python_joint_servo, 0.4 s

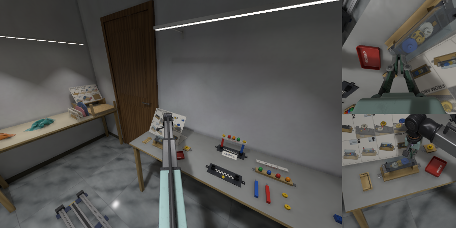R joints 55 97 187 187 0 -97 76, 530 -675 108, 0 0 -100, 76 -65 0, 5. Torso joints 506. Camera 5 92 771, 49 -77 -40, -84 -54 0
arm.servo_j([0.953, 1.691, 0.187, 0.187, 0.000, -1.688, 1.326])
arm.gripper.move(0.005)
torso.move(0.506)

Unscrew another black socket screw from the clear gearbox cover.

arm.servo_j([0.954, 1.691, 0.187, 0.187, 0.003, -1.689, 0.326])
arm.gripper.move(0.000)
